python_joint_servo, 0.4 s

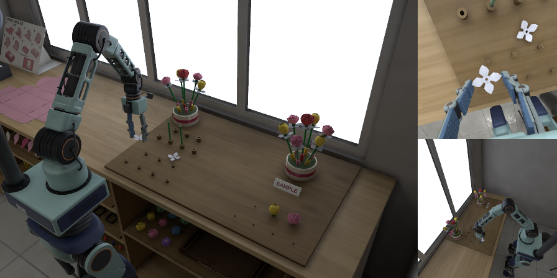R joints -9 39 9 105 -10 44 23, 471 113 129, -10 -6 -99, 1 -100 6, 62. Torso joints 432. Base. Camera -507 -971 1152, 65 47 -60, 56 -83 -3
arm.servo_j([-0.150, 0.680, 0.152, 1.828, -0.179, 0.765, 0.402])
arm.gripper.move(0.062)
torso.move(0.432)
base.move(0.000, 0.000, 0.000)

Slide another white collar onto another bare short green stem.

arm.servo_j([-0.176, 0.667, 0.059, 1.654, -0.141, 0.894, 0.591])
arm.gripper.move(0.059)
